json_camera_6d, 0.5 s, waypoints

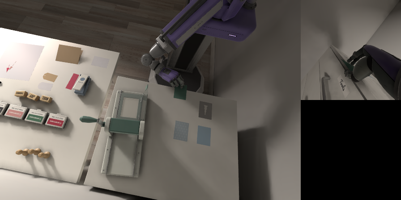R 167 -85 832, 52 67 54, 60 16 -78, 24, tips 15 28 122, 23 67 123, 6 67 123, -9 31 78, -18 32 70. Camera 741, 8 -35 -93
{"arm": {"position": [0.167, -0.085, 0.832], "rotation": [0.607, -0.729, 0.317, 0.602, 0.162, -0.782], "gripper": 0.024, "thumb": [0.015, 0.028, 0.122], "index": [0.023, 0.067, 0.123], "middle": [0.006, 0.067, 0.123], "ring": [-0.009, 0.031, 0.078], "little": [-0.018, 0.032, 0.070]}}

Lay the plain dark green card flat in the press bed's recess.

{"arm": {"position": [0.168, -0.087, 0.826], "rotation": [0.609, -0.727, 0.317, 0.601, 0.161, -0.783], "gripper": 0.014, "thumb": [0.015, 0.034, 0.122], "index": [0.023, 0.064, 0.123], "middle": [0.006, 0.062, 0.123], "ring": [-0.009, 0.030, 0.077], "little": [-0.018, 0.033, 0.071]}}
